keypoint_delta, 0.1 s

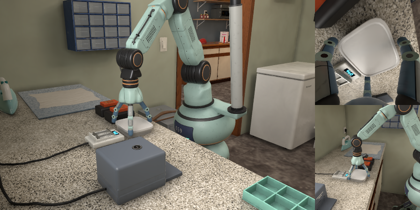R -101 368 925, -1 100 1, 89 1 -45, 142, tips 0 -82 146, 72 41 147, -71 41 146. Camera 399, 0 30 95, 100 0 0

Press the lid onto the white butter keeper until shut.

R501482501498500498498500498i499500499m500500500
